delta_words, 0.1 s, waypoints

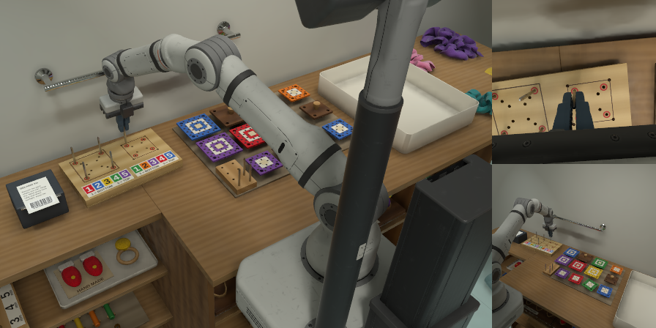R -338 893 1227, -11 98 17, 83 0 55, 5. Base. Camera 994, 1 64 77, 100 -2 0

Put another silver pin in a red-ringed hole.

R right 1 down 9 away 1 tipaway 0 close 5 B500500500
